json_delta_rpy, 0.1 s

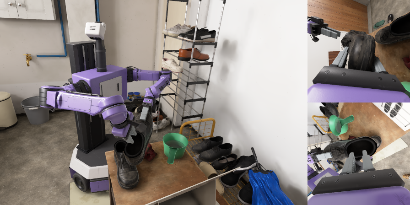R 560 -337 814, -3 50 -86, 25 -83 -50, 25. L 494 -155 770, 32 -85 -41, -15 38 -91, 61. Base. Camera 953 -833 1277, -46 77 -43, 84 54 6

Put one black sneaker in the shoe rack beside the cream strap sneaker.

{"left": {"grip": 0.56}, "base": {"forward": -8.3, "left": 0.1, "turn_left": -1.6}}
